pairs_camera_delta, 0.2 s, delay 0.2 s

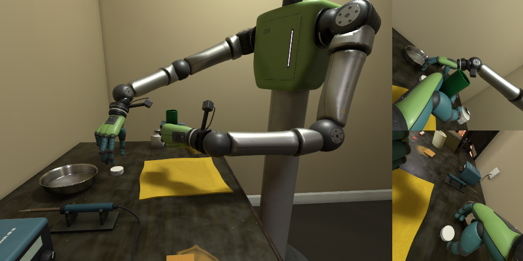R -267 86 706, -2 96 26, -17 26 -95, 61, tips 15 9 124, 24 85 125, 6 85 125, -10 40 66, -21 39 59. L -92 -23 723, -23 -26 94, 97 -5 23, 0, tips 5 -24 122, 19 -32 77, 5 -32 74, -10 -28 70, -20 -32 61. Camera 334, 1 -96 -26

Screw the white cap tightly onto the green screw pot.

R: position x=-4 y=+27 z=+9 grip=-8 thumb thumb_x=+0 thumb_y=+3 thumb_z=+0 index index_x=+0 index_y=-2 index_z=+0 middle middle_x=+0 middle_y=-3 middle_z=+0 ring ring_x=+0 ring_y=+0 ring_z=+1 little little_x=+0 little_y=+0 little_z=-1 | L: grip=+1 thumb thumb_x=+0 thumb_y=+0 thumb_z=+0 index index_x=+0 index_y=+0 index_z=+0 middle middle_x=+0 middle_y=-1 middle_z=-2 ring ring_x=+0 ring_y=-1 ring_z=-2 little little_x=+1 little_y=+0 little_z=-1
